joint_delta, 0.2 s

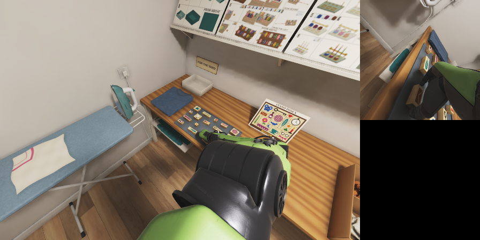R joints -31 49 77 -20 39, 269 -574 34, -7 -37 -93, 98 -19 0, 38, tips 15 11 125, 14 84 125, 6 44 74, -10 40 66. Torso joints 856. Base. Head -52 49. Camera 99 -62 829, 41 -52 -75, -78 -62 0

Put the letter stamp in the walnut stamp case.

R500501500500501497t500503500i500496500m500500499r500500499 B500500500 E501500
